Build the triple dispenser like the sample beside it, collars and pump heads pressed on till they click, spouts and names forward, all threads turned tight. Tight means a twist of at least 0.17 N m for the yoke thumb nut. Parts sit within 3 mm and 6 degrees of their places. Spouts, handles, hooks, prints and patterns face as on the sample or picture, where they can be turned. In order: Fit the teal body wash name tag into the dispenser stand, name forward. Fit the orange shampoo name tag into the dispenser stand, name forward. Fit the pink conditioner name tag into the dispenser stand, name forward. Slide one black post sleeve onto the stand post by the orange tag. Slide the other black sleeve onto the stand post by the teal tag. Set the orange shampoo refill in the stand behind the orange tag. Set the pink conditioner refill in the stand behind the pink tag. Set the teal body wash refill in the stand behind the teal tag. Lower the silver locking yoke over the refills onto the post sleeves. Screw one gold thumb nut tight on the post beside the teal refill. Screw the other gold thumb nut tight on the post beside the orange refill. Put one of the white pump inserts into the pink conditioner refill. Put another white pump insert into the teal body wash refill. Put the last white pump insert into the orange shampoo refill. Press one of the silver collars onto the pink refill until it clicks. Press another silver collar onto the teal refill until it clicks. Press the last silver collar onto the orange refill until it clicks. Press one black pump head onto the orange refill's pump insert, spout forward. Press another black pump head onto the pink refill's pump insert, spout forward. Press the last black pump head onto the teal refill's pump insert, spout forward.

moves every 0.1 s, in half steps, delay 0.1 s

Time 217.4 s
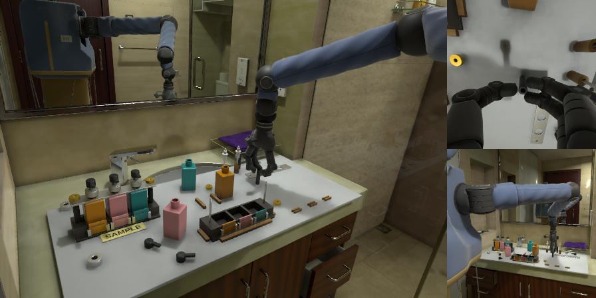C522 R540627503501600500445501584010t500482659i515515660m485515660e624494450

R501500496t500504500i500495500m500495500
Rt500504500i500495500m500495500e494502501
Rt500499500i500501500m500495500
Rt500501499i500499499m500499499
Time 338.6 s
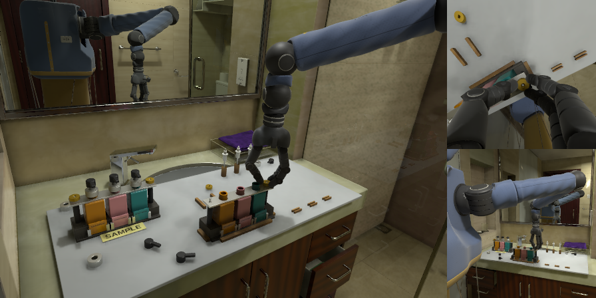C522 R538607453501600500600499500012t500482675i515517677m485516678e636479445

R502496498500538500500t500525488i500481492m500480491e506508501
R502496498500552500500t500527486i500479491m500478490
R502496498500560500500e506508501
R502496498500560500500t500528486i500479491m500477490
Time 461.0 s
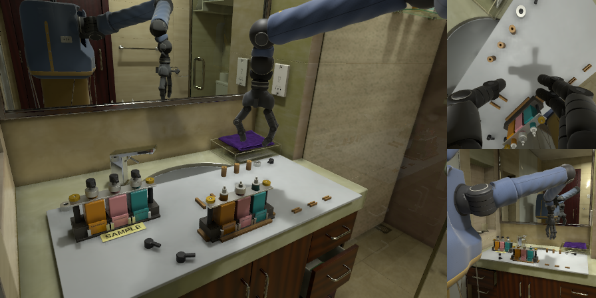C522 R533594506501600497597498474061t500457676i515541678m485541678e614469446

R526570597504470501500
R528572598504472501500
R528572598504472501500
R528570596504474499500e427594515
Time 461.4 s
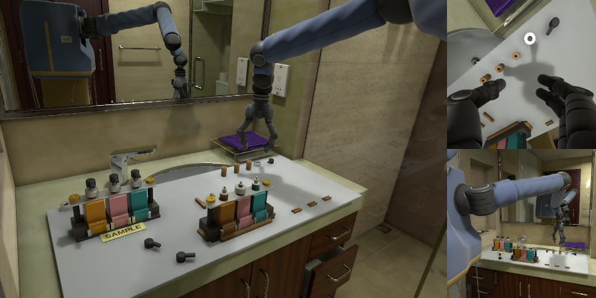C522 R539609527501600498600499496061t500457676i515541678m485541678e602480449

R522562587504480499500e427612513
R519550565504486499500e443604510
R515534542504492501500e458586502
R508514519504496499500e468556502
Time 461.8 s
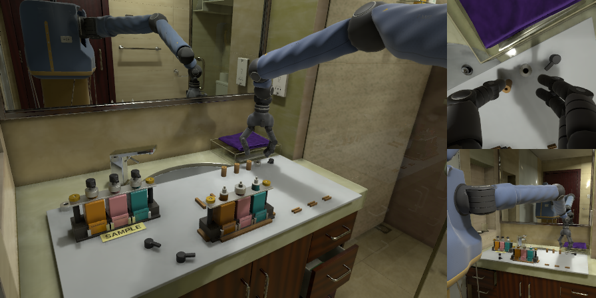C522 R543621545501600498600499510061t500457676i515541678m485541678e591498451

hold
R499498494502500500500
hold
hold
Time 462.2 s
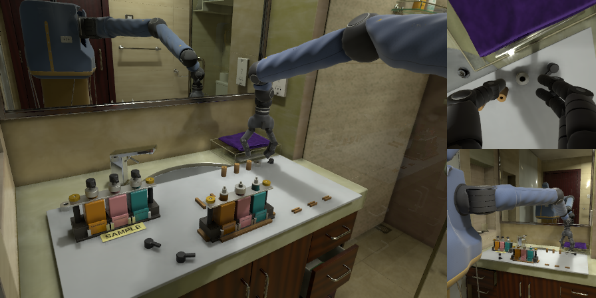C522 R543622546501600500599499511061t500457676i515541678m485541678e591500451

hold
R502510498t500505500i500494500m500494500
R501524496t500511500i500488500m500488500e477552497
R501534496t500511500m500488500e475564497
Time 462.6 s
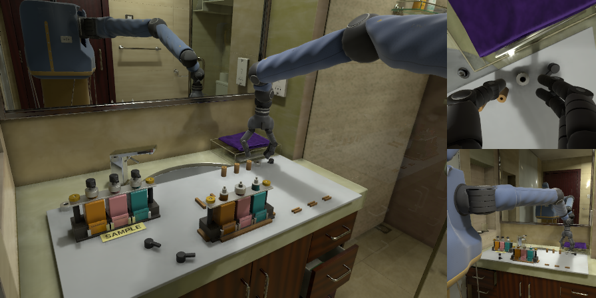C522 R543624546501600500599499511056t500460676i515538678m485539678e590503451

R503536495t500511500i500488500m500488500e475562499
R501528496t500511500i500489500m500488500e474548495
R501518494t500511500i500490500m500495500e475536497
R501504494t500504500i500495500m500495500e477526497
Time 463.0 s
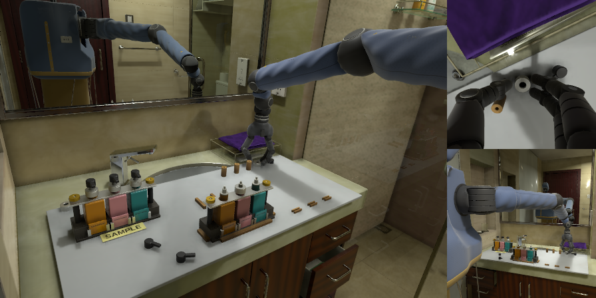C522 R543632547501600500599499511027t500474676i515524678m485524678e589510451

Rt500499500i500501500m500498499
Rt500510496i500492497m500489496
Rt500523491i500483494m500481493
R501496496t500531486i500477491m500476491
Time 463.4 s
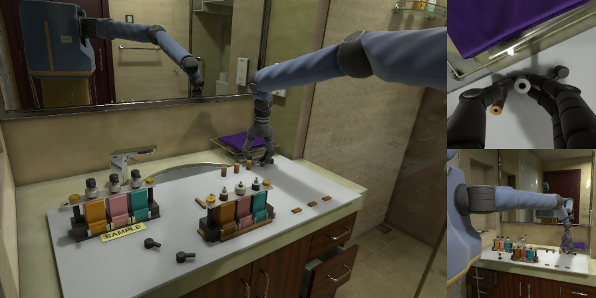C522 R543632546501600500599499511023t500476676i515521677m485522678e589510451

R501480496t500526488i500481492m500478492
R501460494500504500500t500527487i500480492m500477491
R498442480500508500500m500476490
R496436458500512500500
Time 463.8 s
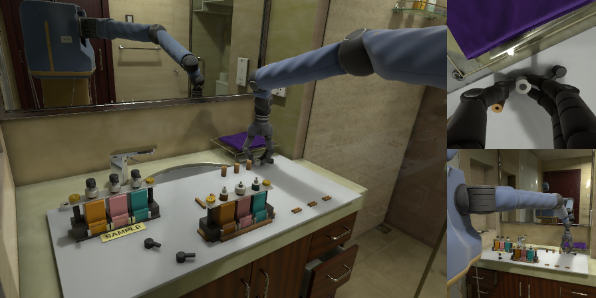C522 R543628546501600500600499509020t500478675i515519677m485522678e593505451

R494438428500518500500t500527487m500475490
R486446403498524500500
R483452387498528500500
R481458386498528500500
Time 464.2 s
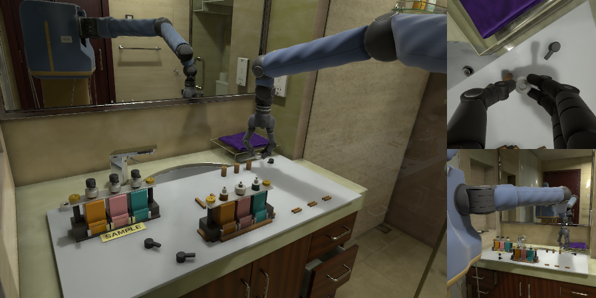C522 R541616530501600500600499495020t500478675i515519677m485522678e613496451

R481462386498530498500
R481462384496532499500e542484494
R481462384496532499500e531466492
R483462385496534499500e527470492
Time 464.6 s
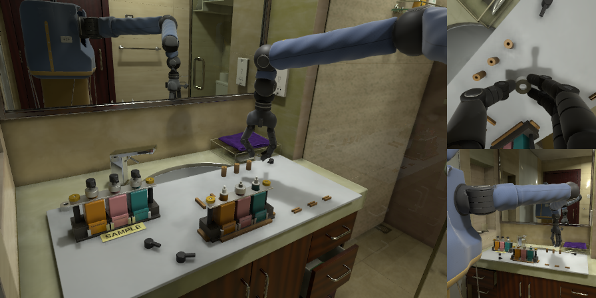C522 R538608507501600501596499473020t500478675i515519677m485522678e626490449

R483462383496534499500e523480493
R483464385496532499500
R481462384496532499500
R481462386498530498500
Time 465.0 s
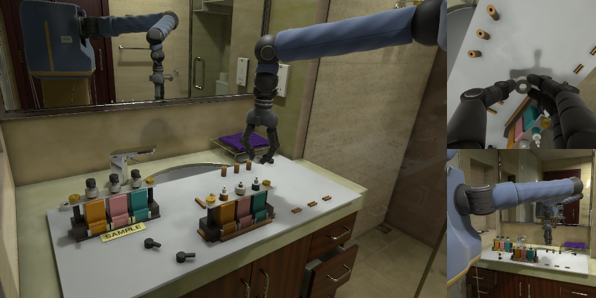C522 R534601483502600500587499451020t500478675i515519677m485522678e632487448

R481462384498528498500
R481462386496526499500e502484498
R483466393496522499500e495458495
R485470405498518498500e484436491
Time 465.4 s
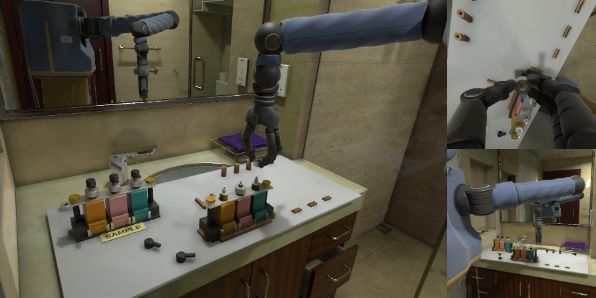C522 R531593460502600500576498435020t500478675i515519677m485522678e633482447

R488478431498512498500e486452493
R491484457496508499500e493480497
R498492480
hold
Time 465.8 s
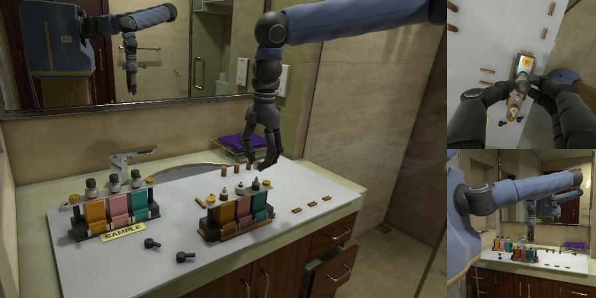C522 R529589448502600499570498429020t500478675i515519677m485522678e631475445

hold
hold
hold
hold
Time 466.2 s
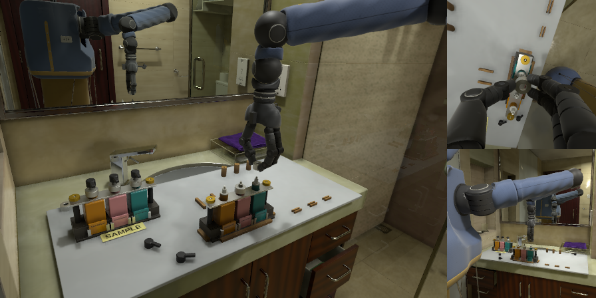C522 R529590448502600498570497429020t500478675i515519677m485522678e631475445

R499508496
R498520498
R498530498502502500500
R498534498
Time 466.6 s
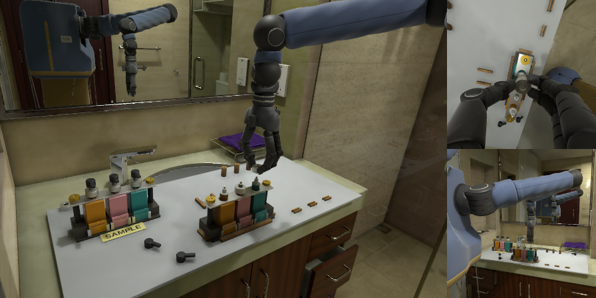C522 R529594448503600498570497428020t500478675i515519677m485522678e630477446

R499536496
R501534496
R502526498
R500516498
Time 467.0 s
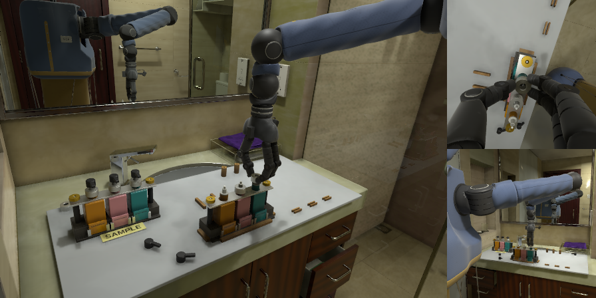C522 R529601448503600499569497428020t500478675i515519677m485522678e629480447

R499510496500500502500e500504500
R499508496
R499504496
hold
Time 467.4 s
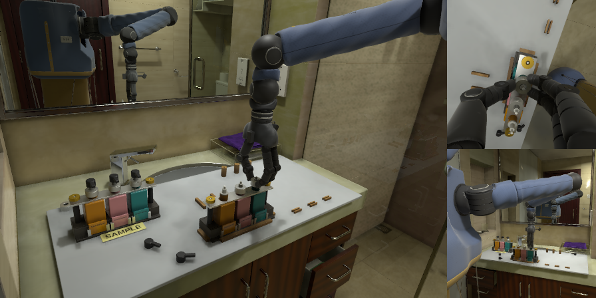C522 R529603448502600499569498428020t500479675i515519677m485522678e629481447

hold
hold
R499502496t500522491i500484494m500478492
R499506496t500522490m500478491
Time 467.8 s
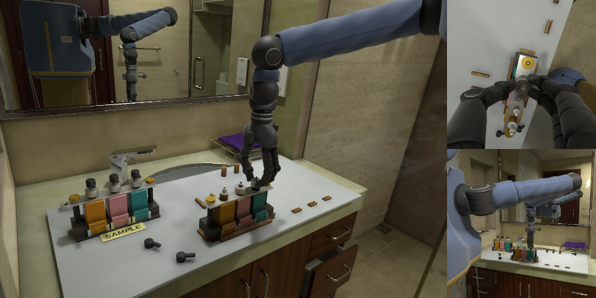C522 R529604448502600499569498428020t500478675i515519677m485522678e628481447

R499510496t500525489i500481493m500475490
R499512496500502500500t500527487i500480492m500474489
R499514496
R499518496
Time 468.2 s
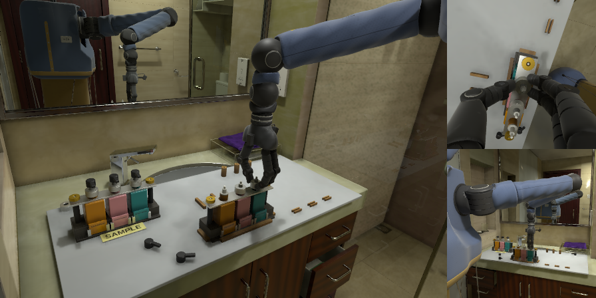C522 R529605448502600499569498427020t500479675i515519677m485522677e628482448

R499522496i500480492m500476491
R499524494
hold
hold
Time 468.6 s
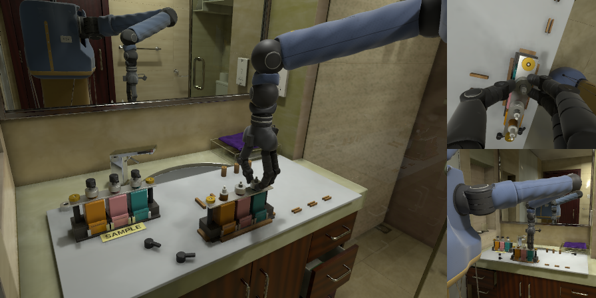C522 R529606448502600499569498427019t500479675i515519676m485522677e628482448

R499514494
R499506494
R499498494
R499492494
R499492494
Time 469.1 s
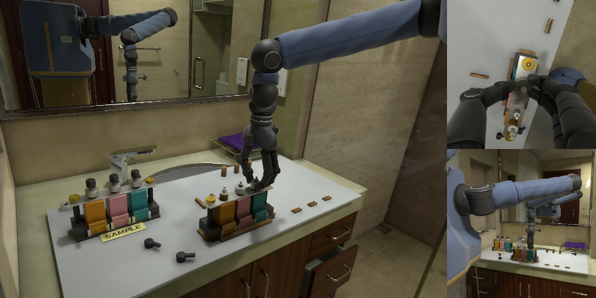C522 R529605448502600498569497427020t500479675i515520677m485522677e628482448

hold
hold
R499496494t500514495i500489496m500487496
R499498494t500501500i500500501m500499500
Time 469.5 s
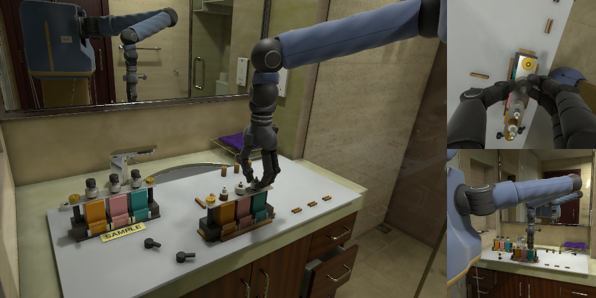C522 R529605448502600499569497427020t500478675i515520677m485522678e628482447

Rt500499500i500502500m500501500
Rt500498499i500503500m500503500
Rt500499499m500503500
Ri500502500
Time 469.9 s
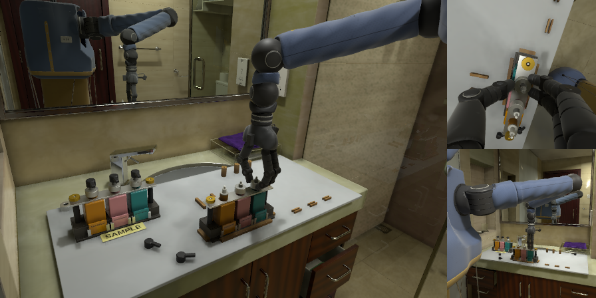C522 R529605448502600499569498427026t500475675i515522677m485525678e628482448

R499494496i500502500
R499478494i500503500
R499458494
R499432496e511470492
R500418498t500499501i500502500m500501500e510462490
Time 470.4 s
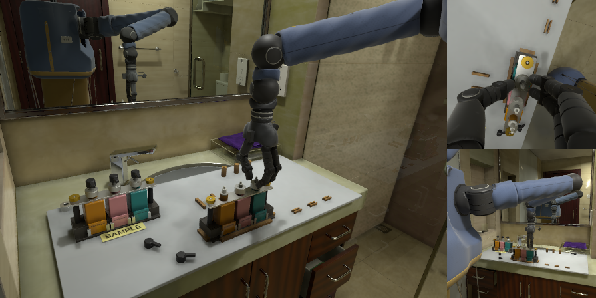C522 R529600448502600499569498427028t500475675i515524677m485526678e630479446

R500428498t500497501i500502501e511470492
R499452496t500497501i500502501e503472493
R500478498i500502501e495478495
Rt500498501
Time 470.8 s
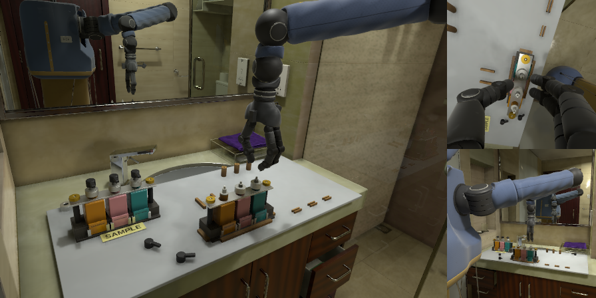C522 R529587448502600499569498427032t500473676i515527678m485527678e631472445

hold
hold
B503499502
B512498508
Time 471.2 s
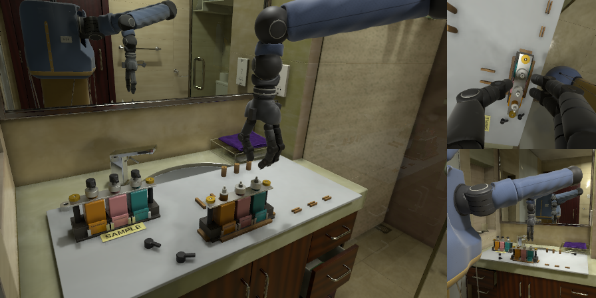C522 R529587448502600499569497427034t500471677i515527678m485527678e630471445

B524497515
B533495520
B537495523
B535495522
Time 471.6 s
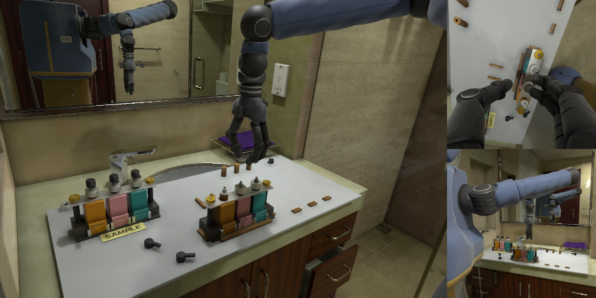C522 R514587454502600499572498431034t500471677i515527678m485527678e612471458

B527496516
B515498509
hold
hold
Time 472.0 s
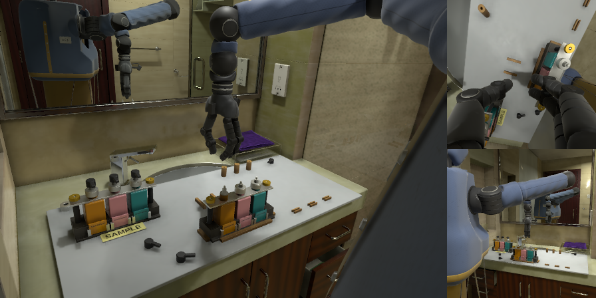C522 R500588460503600499575497434034t500471677i515527678m485527678e603471465

hold
hold
R488488502t500498500i500502500m500502500
R479472496t500490500i500510500m500510500
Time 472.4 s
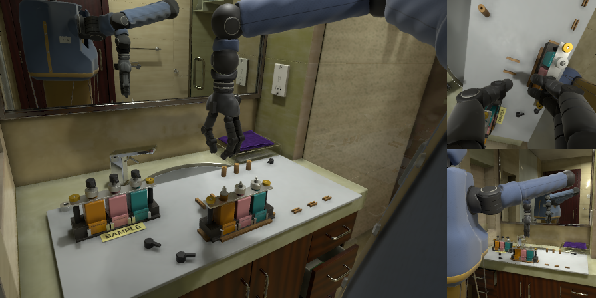C522 R501587459502600499575497434034t500471677i515527678m485527678e602471465

R447468488500504500500t500486500i500514500m500514500
R411478485502508500500t500489500
R385492487502510500500e385486499
R379504486500510500500e381492496
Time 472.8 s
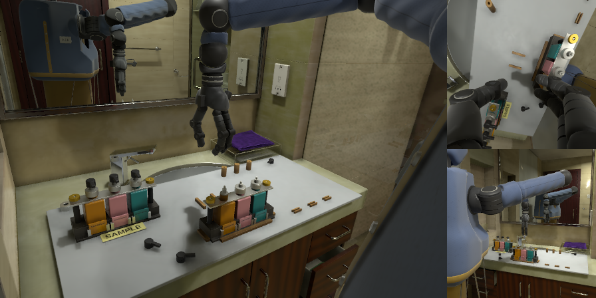C522 R487582458502600499572498431059t500458677i515540678m485540678e585467465

R377506486500512502500
R381506485502512502500
R383506485502514502500
R381508485502514502500
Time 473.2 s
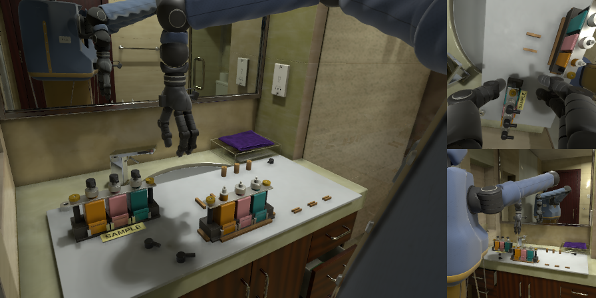C522 R461584455503600499566497425061t500457677i515541678m485541678e560468462

R379508486500516502500e384514472
R379508486500516502500
R379508486503516504500
R381508485503516504500
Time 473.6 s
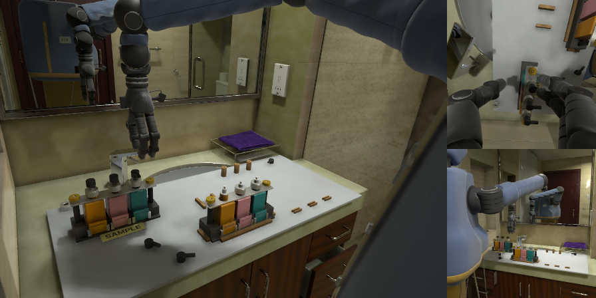C522 R436586452503600498557497418061t500457677i515541678m485541678e535470455

R381508485502516502500
R379508486502514502500
R379510486502514502500
R381518487502516502500e381532426
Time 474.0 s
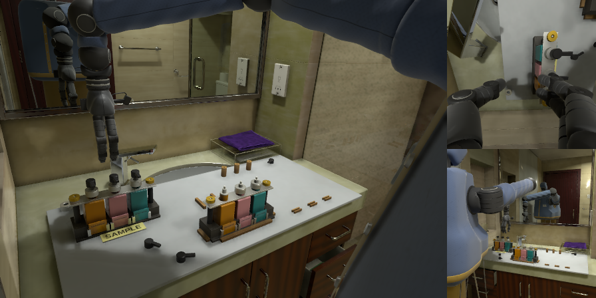C522 R410589450502600499547498412062t500457677i515541678m485541678e511476443

R389536488502516502500e383526416
R404556489505514503500
R427582490505512503500
R452604495503512504500
